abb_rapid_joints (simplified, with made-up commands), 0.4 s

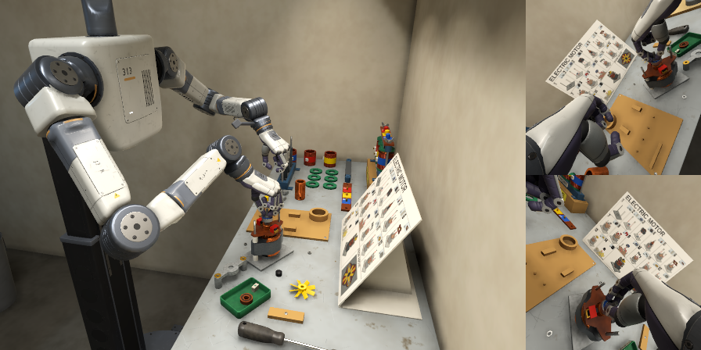R joints 35 18 -66 112 8 -85 56, 463 26 147, 4 1 -100, 96 26 4, 3, tips 17 37 124, 23 57 125, 6 53 121, -10 40 64, -21 39 57. L joints 5 60 -22 126 48 -60 14, 436 250 179, 0 0 -100, -87 50 0, 10, tips 17 -29 106, 17 -65 108, 6 -44 74, -10 -40 66, -22 -39 60. Torso joints 905. Base. Camera 668 -846 644, -22 89 -39, 97 24 -1
T_ROB_R: MoveAbsJ [34.8,18.3,-66.0,111.7,8.1,-84.5,55.6], v10, fine, tool0;
T_ROB_R: g_MoveTo 2.7;
T_ROB_R: Set_thumb [17.2,37.2,123.7];
T_ROB_R: Set_index [23.1,56.6,124.9];
T_ROB_R: Set_middle [5.7,53.0,121.0];
T_ROB_R: Set_ring [-9.5,40.3,63.5];
T_ROB_R: Set_little [-21.4,39.4,57.3];
T_ROB_L: MoveAbsJ [5.4,59.7,-22.2,126.2,48.3,-59.9,14.0], v10, fine, tool0;
T_ROB_L: g_MoveTo 10.0;
T_ROB_L: Set_thumb [17.4,-29.3,106.3];
T_ROB_L: Set_index [17.5,-64.8,107.7];
T_ROB_L: Set_middle [6.2,-43.6,73.9];
T_ROB_L: Set_ring [-10.2,-40.1,65.9];
T_ROB_L: Set_little [-21.7,-39.1,59.5];
Set_torso [904.9];
Set_base [0.0,0.0,0.0];

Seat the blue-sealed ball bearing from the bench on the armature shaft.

T_ROB_R: MoveAbsJ [34.7,18.5,-66.0,111.2,8.7,-84.8,55.3], v20, fine, tool0;
T_ROB_R: g_MoveTo 7.4;
T_ROB_R: Set_thumb [15.3,35.6,124.3];
T_ROB_R: Set_index [23.3,57.6,125.3];
T_ROB_R: Set_middle [6.0,58.1,125.4];
T_ROB_R: Set_ring [-9.6,40.3,63.6];
T_ROB_R: Set_little [-21.2,39.4,57.3];
T_ROB_L: MoveAbsJ [6.0,59.4,-22.4,125.7,48.6,-60.2,13.7], v10, fine, tool0;
T_ROB_L: g_MoveTo 10.6;
T_ROB_L: Set_thumb [17.2,-29.8,106.4];
T_ROB_L: Set_index [17.1,-64.8,107.7];
T_ROB_L: Set_middle [6.1,-43.9,73.9];
T_ROB_L: Set_little [-21.7,-39.6,59.3];
Set_torso [904.0];
